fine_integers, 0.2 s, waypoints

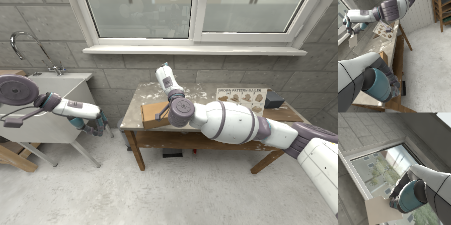R 771 -35 1104, 94 -16 -29, 34 41 85, 0, tips 22 50 153, 30 66 155, 6 63 154. L 553 273 965, -1 0 -100, -34 94 0, 0, tips 21 -50 152, 30 -65 155, 6 -63 154. Base. Head -4 43. Camera 229 -5 1361, 73 -5 -68, -7 -100 0
77139,-3495,110397,11356,15472,6328,0,2185,5037,15331,3028,6587,15475,602,6331,15389,55326,27317,96522,5430,-30886,-19,0,2063,-4972,15249,3005,-6451,15456,595,-6289,15401,0,0,0,-698,7520

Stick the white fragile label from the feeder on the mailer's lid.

77125,-3600,110415,11361,15473,6338,0,2275,5500,15171,3002,6230,15355,603,6190,15318,55350,27253,96567,5430,-30886,-41,0,2093,-5196,15171,2963,-6233,15394,597,-6292,15404,-195,940,0,-700,7519
